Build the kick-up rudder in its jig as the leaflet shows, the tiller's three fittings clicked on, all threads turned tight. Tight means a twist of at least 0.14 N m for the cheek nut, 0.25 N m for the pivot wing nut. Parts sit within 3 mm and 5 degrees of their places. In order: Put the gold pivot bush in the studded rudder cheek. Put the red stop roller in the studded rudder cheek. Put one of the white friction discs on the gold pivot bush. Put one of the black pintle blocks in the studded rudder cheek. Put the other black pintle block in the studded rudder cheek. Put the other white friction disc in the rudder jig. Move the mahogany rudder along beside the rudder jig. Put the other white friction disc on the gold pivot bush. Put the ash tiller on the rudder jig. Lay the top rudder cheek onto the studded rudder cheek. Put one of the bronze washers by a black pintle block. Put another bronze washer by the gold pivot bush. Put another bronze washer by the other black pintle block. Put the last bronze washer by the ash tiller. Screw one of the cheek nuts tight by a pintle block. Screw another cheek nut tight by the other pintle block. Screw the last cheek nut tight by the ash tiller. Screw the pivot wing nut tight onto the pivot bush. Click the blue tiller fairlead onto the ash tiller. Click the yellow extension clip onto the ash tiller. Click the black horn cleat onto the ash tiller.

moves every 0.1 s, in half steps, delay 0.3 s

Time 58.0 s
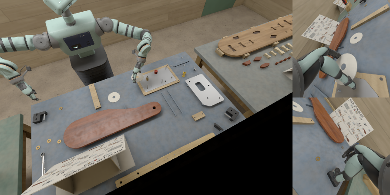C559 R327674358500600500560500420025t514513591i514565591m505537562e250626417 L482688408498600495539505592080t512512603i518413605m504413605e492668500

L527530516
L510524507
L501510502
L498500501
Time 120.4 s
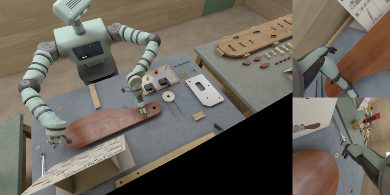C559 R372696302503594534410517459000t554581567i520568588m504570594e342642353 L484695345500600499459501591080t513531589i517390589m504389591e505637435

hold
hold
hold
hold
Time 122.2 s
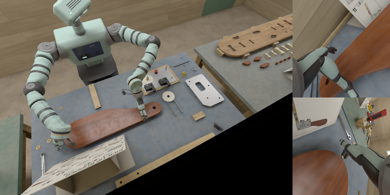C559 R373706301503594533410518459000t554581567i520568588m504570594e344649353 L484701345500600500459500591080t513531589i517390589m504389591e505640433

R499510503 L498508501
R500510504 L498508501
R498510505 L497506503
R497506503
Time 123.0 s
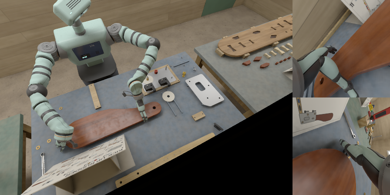C559 R373711301503594533410517459000t554581567i520568588m504570593e345652353 L484706345500600500459500591080t513531589i517390589m504389591e505642433

Rm500502501 Lt500496504i500505504m500505504
Li500505504m500505504
Lt500497503i500506504m500506504
Lt500497502i500505504m500505504
Li500504503m500505503
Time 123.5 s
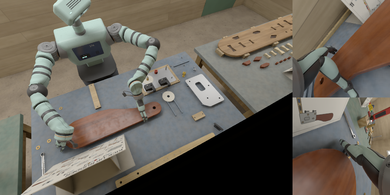C559 R373711301503594533410517459000t554581567i520568588m504570593e345652353 L484706345500600500459500591080t513529592i517393592m504393594e505642433

Lt500498501i500499499m499500500
Rm500502502 Lt500497502m500499499
Lt500497502
Lt500496503
hold
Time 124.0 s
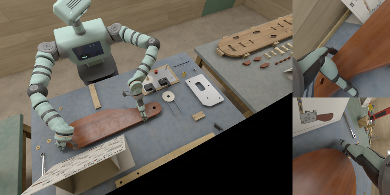C559 R373711301503594533410517459000t554581567i520568588m504570593e345652353 L484706345500600500459500591080t513522597i517395594m504396596e505642433

Rm501503502 Lt500497502i500499500
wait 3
R497500503m500503501 Lt500499500
Lt500500499i500504502m500501500
Lt500493502i500509504m500505501
Lt500483506i500515507m500508503
Lt501475507i500518507m500510503
hold
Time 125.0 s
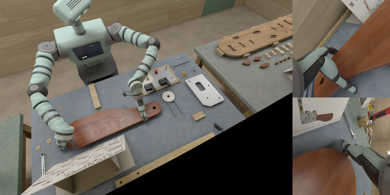C559 R374711301503594533410517459000t554581567i520568588m504571593e345652353 L484706345500600500459500591080t513519598i517397595m504397596e505642433

L496498502502500499500t501481504i500515505m500507502
Li500516506
Lt501482503i500517506m500509503
Lt501481503i500518506
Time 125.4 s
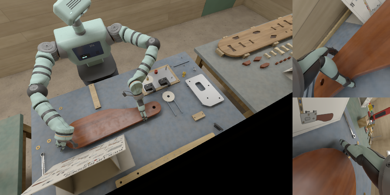C559 R374711301503594533410517459000t554581567i520568588m504571593e345652353 L484706345500600500459500591080t513509602i517401597m504401598e505642433

Lt501480503m500510503
Rm501502501
R497500503
R503500507
R511500510
R517500512m500500501
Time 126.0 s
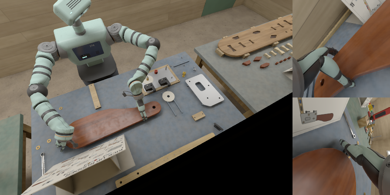C559 R374711301503594533410517459000t554581567i520568588m504571593e345652353 L484706345500600500459500591080t512509603i517402598m504402599e505642433

R518500511
R518500511m500498501
R514500511
R508498507t501499500m500498500
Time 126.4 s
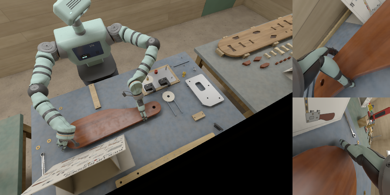C559 R376711303503594533410517459000t554581567i520568588m504573593e347652354 L484706345500600500459500591080t512509603i517402598m503402599e505642433

Rm500498500 Lt503480503i500518506
R503494507 L497496503
R503490507t502497502 L497492503
R501486506t502497502 L497486503
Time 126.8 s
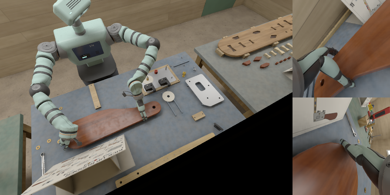C559 R378711303503594533410517460000t553582566i520568588m504571594e348651354 L484706345500600500459500591080t512509603i517402598m503402599e505642433

R501478506t502498503 L496478502
R501466506t501499502 L496466502
R499458507t501499502i499498499m500500499 L497458503t503477503i500516504m500506501
R499454507t501498501 L497454503
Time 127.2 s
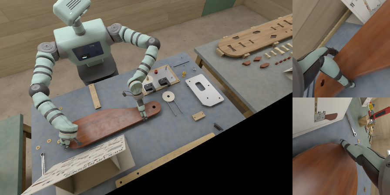C559 R379710304504594533410518460000t554580566i520569589m504571594e347650354 L484705345500600500459500591080t513510602i517404599m503404600e505641433

R500452504t500499501 L496450502
R500456504t499499501 L496452500
R500458504i500498499 L497456499
R500464504t500499501 L498460501
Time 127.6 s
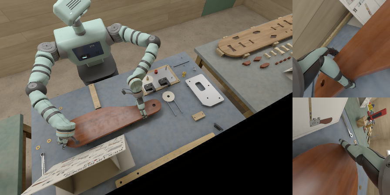C559 R379702304504594533410518460000t556579567i519568589m504571593e346645353 L484697345500600500459500591080t513511602i517404599m503404600e505637434

R501470506i500497499e517482503 L497468503
R499480507m499500500 L496478502
R500486504
L496490502
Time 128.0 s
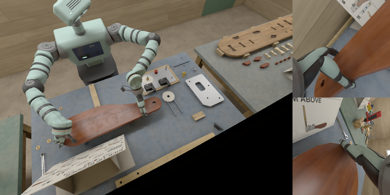C559 R379695304504594534410518460000t554580567i519568588m504571593e346641354 L484690345500600501459499591080t513510602i517404599m503404600e505634435

R500492504i500498498
Rt501500501
hold
hold
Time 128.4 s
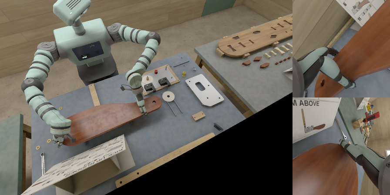C559 R379694304504594533410518460000t554580567i519568588m504571593e346640354 L484689345500600501459499591080t513510602i517404599m503403599e505634435

Rt501499501m501500500 B498502500
Rt498500500 B493510500
Rm501499500 B486520501
Rt496501500 B479530501
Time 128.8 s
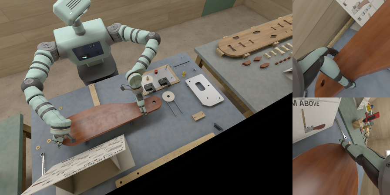C559 R379694304504594534410518460000t556580567i519568588m503571593e347640354 L484689345500600501459499591080t513510602i517404599m503403599e505634435

Rt499499501 B473539501
B468545501
Rt500499501 L500490504 B466549502
Rt500500501i500498499 B465550502
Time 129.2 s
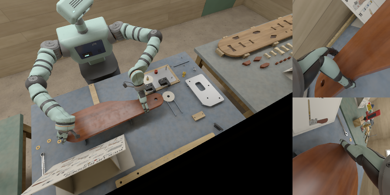C559 R387694317504594534411519459000t553581566i519568588m504570593e354639367 L492689358500600501459499591080t513510602i517404599m503403599e513633449

Rt499500501 B466548501
Rt500500501m499500499 B469544501
Rt501499501i500498500 B473539502
Rt502499501 B478531501
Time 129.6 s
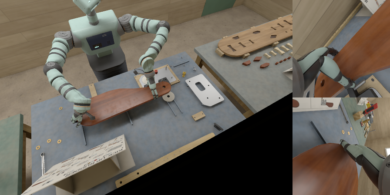C559 R400694337504594533411518459000t553581567i520568588m504570593e369640390 L505689380500600500459500591080t513510602i517404599m503403599e527633472

B485521500
Rt501499501 B493510500
hold
Rt501499501
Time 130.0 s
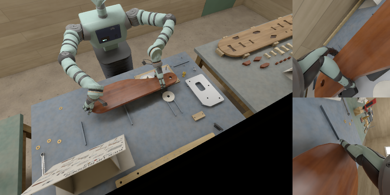C559 R412693356503594533411518459000t555580567i520567588m504571593e378640404 L517689398500600500458500591080t513510602i517404599m503403599e535634487

Rm500500501
hold
hold
Rt498500500i499498499
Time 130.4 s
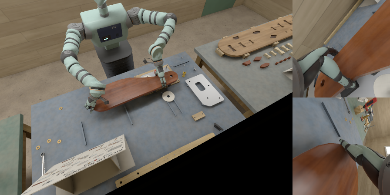C559 R411695354504594534411519459000t556580567i520567588m504571593e378640405 L516689397500600501458499591080t513510602i517404599m503403599e536634487

hold
Rm501500499
Rt499499500i500498498
hold
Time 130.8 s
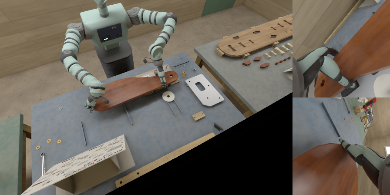C559 R411694355504594533411518459000t555580567i519567588m504571594e378640405 L516689398500600500458500591080t513510602i517404599m503403599e536633488

R485490511t499499501 L484488507
R465490516t502498501m500499500e469482499 L462488513
R444490521t504498502 L439488517
R426490525 L423490520
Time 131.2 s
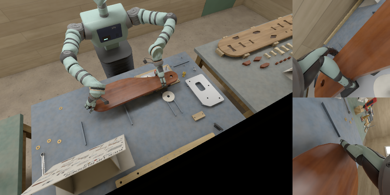C559 R411694355504594534411518459000t552581566i520567588m505571593e376639405 L516689397500600501458499591080t513510602i517404599m503403599e536633487

R418492527i499499499m499500500 L415490521
R418492527t500499501 L415490521
R419492526499500503500t499500501 L416492523
R420492528i500499500 L419492524498500501500
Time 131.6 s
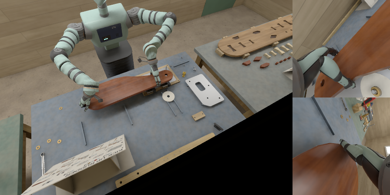C559 R398693359504594533411518459000t555580567i520567588m505570593e359634405 L503689401500600500458500591080t512510602i517404599m503403599e533631484

R422496527 L420494523
R428500524 L424498521
R445506519501500502500i500499499 L443506515
R468512512 L466512511
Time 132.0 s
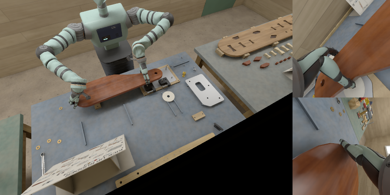C559 R380693364504595532411518459000t554580567i519568588m504571593e342631410 L485689405500600499458501591080t512510602i517404599m503403599e527629478

R488510508 L484510507
R499500507
R501494506t500499500 L499494503
hold
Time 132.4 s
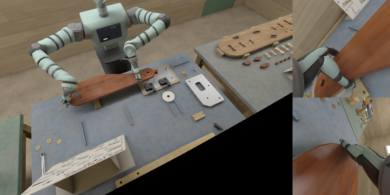C559 R369697366504594533411518459000t554580567i519568588m504571593e335633412 L474692408500600500459501591080t512510602i517404599m503403599e523629474

Ri500498499 L497492503500500500500
Rm501499500
Rt500499501
Rt499500501
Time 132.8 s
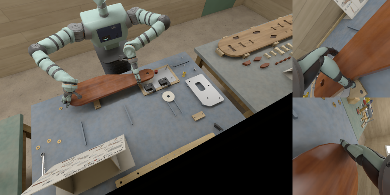C559 R369697367504594533411518459000t553581566i519568588m504571593e335633412 L474693408500600500459500591080t512510602i517404599m503403599e523629473

hold
R499494503 L497492497
R495494502499502503500t500499501 L494494492500502500500t504476503i499515505
R495498502t501499501m499500499 L495498494
R499504503 L499502498
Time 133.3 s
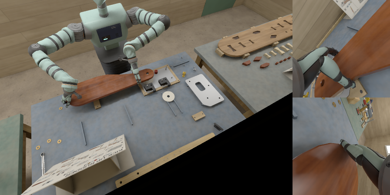C559 R369697367504594533411518459000t552581566i519568588m505570593e334633412 L474693408500600500459500591080t512510602i517404599m503403599e523630473

R502508504 L501506502
R502510505t501499502 L501508502
R502510505t502499502 L499508503
R502510504t502498502 L499508503
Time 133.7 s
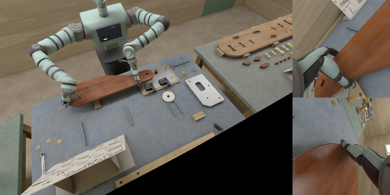C559 R368699366504594533410518460000t553581567i519568588m504570593e334634412 L473694406500600500460500592080t512510602i517403599m503403599e522631472

R502504504m500500501 L499504503
Rt496502500
R502494504t500500501
Rt497501500
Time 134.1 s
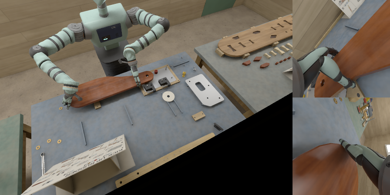C559 R368703366504594533410518460000t556579568i519568588m504571593e335635412 L473698406500600500460500592080t512510602i517403599m503403599e522633472

Rt499500500
Rt499499500m500500499
hold
L501494502
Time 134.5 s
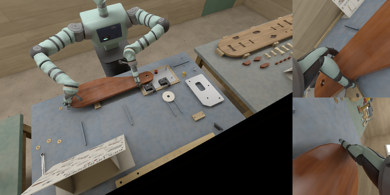C559 R368703366504594533410518460000t555580567i519568588m504571594e335635412 L473698407500600500460500592080t512510602i517403599m503403599e522633472

R504494505t501497500 L501496502
R504498505 L502498504
R503504503 L502502504
R502506504t502498501 L501504502
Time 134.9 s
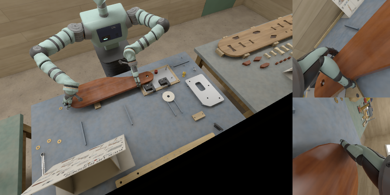C559 R368704366504594533410518460000t553580567i519567588m504571593e335636412 L473699406500600500460500592080t512510602i517403599m503403599e522634472

R502508504 L499506503
R502508504t503498501 L499508503
R502508504t502499501 L499508503
R502508505t503499502 L501508502
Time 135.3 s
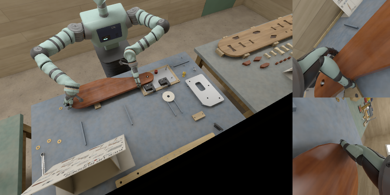C559 R368706366504594533410518460000t553580566i520567588m504571593e335637411 L474701407500600500460500592080t512510602i517403599m503403599e522635471

R502508505t502499502 L501508502
R502504504i500499498m500499500 L499502503
Rt501499501 L499496503
Rt500500501i500499499
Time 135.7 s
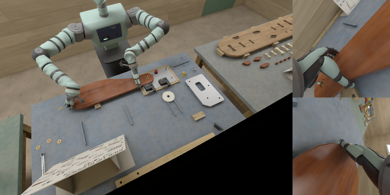C559 R368710367504594533410518460000t555579567i519567588m504571593e335639411 L474705406500600500460500592080t512510602i517403599m503403599e522638471

hold
Rt499500501 Lt503477503i500514504m500506501
Rt498500501 Lt501490502i500506502m500503500
R502496504 Lt500501500i500499500m500499500
Rt498500501 Lt500501499i500499499m500499499
Lt501502499i500499499m500498499
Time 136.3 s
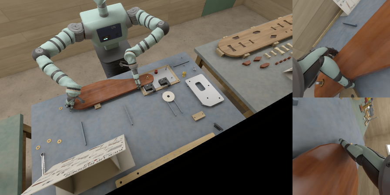C559 R368710366504594533410517460000t556580567i519567587m504570593e336639411 L473705407500600499460501592080t512510602i517403598m503403599e522638471

Rt498500502 Lt501502499i500498498m500498498
Ri499500500 Lt500503498i500496497m500496497
Rm500501500 Lt501511495i500491494m500491494
Lt499516489i501491494m500491494
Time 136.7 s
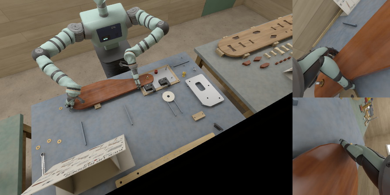C559 R368710366504594533410517460000t555580567i519567587m504570593e336639411 L473704406500600500460500591080t512513601i517401597m503400598e522638471

Ri501500500 Lt498515490m500493495
Lt500508493
Lt501503496m501498499
Li500499499
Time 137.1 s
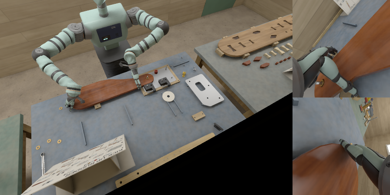C559 R368710366504594533410517460000t554580567i519568588m504571593e336639411 L473705406500600500460500591080t512528593i517392591m503391592e522638471

R496498502
R488498499
R480496496t499500500
R477496493
R480496494t501500499
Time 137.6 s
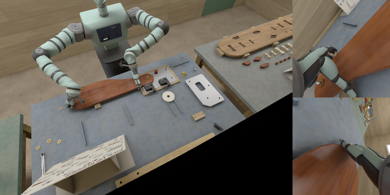C559 R367710366504594533410517460000t554580568i520568588m504571593e335639411 L473704406500600500460500591080t513531589i518390590m504389591e522638471

R482496495
R489482496
R496460502
R500438504 L502488504
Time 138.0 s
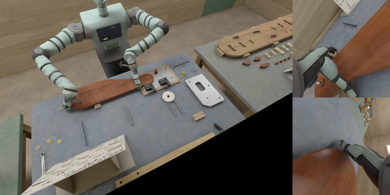C559 R362710364504594533410517460000t553580568i520567588m504571593e333639412 L473704406500600500460500591080t513531589i518390590m504389591e522638471

R502420504 L502474504
R501416502 L502458504
R501420502 L501446502e498466505
R502446504 L501440502e496462506
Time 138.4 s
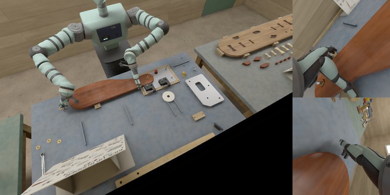C559 R362701364503594533410517460000t554580567i520567588m504571593e332634413 L473703406500600500460500591080t513531589i518390590m504389591e522636471

R501478502 L499440503
L501458502
L501482502
R502496504
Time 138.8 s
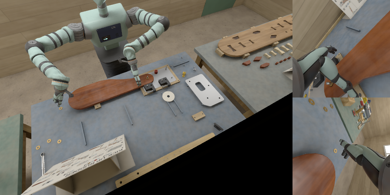C559 R362687364504595532410517460000t554580567i520567588m504571593e332629415 L473692407500600500460500591080t513531589i518390590m504389591e522628473

L502496504
L502496504
hold
hold
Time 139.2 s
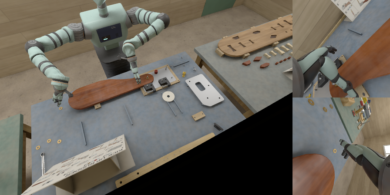C559 R362687364503594533410517460000t554580567i520567588m504571593e332629415 L473688406500600500460500591080t513531589i518390590m504389591e522627473

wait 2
L502498504
R503496503 L503498503
hold
L502496504
hold
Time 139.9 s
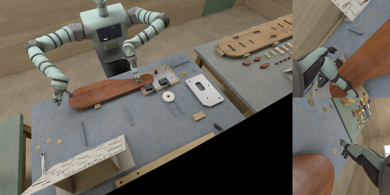C559 R362687364503594533410517460000t554580567i520567588m504571593e332629415 L474688406500600500460500591080t513531589i518390590m504389591e522627473

Lt500499501i500501501m500501501
L519498494t500494506i500507506m500507506
L545498482498500501500t500489509i500512509m500512509
L568496471t500489508i500512509m500512509
L586496461497500499500t500492505i500505504m500505504
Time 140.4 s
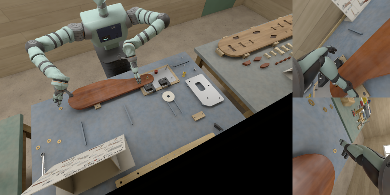C559 R362687364503594533410517460000t554580567i520567588m504571593e332629415 L475688406500600500460500591080t513530590i517391591m504391592e523627474

L593496458t500496503i500505503m500505503
L595496457497500499500t500497502
L595496457t500500501i500504502m500502501
L595496457t500508495i501500500
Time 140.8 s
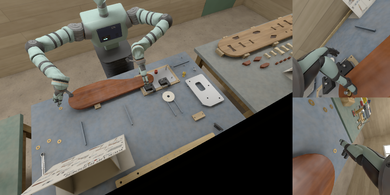C559 R362687364503594533410517460000t554580567i520567588m504571593e332629415 L493688397500600499460501591080t513519599i517402599m504401600e529632478

L593498458495498498500t500502499i500500501m500501501
L593500458t500496501i500502500m500501500
L587512460t500484505i500510503m500505501
L576530465497500497500t500501499i500501500m499500500
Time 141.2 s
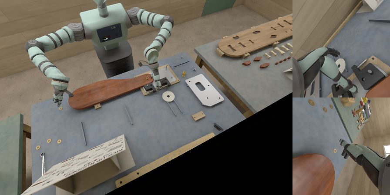C559 R362687364503594533410517460000t554580567i520567588m504571593e332629415 L516688386501600498459502591080t513521598i518404601m504404602e531636480

L552540479t500501500m500499500
L523544492t500495502i500503501m500502501e490526487
L506530499t500501500i500498499m500499500
L501510502t500496501i500503501m500502501
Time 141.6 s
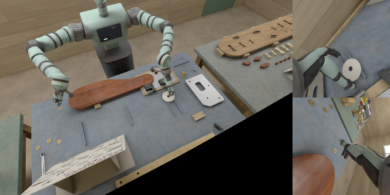C559 R362687364503594533410517460000t554580567i520567588m504571593e332629415 L530694379501600497459503591080t513516600i518407602m503405602e529643477

Lt500505498i500495499m500498500
Li500497499
hold
hold
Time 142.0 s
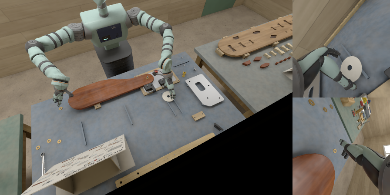C559 R362687364503594533410517460000t554580567i520567588m504571593e332629415 L531699379502600496459504591080t513514601i518407602m504406603e529645476

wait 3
L497496503
hold
hold
L503508497
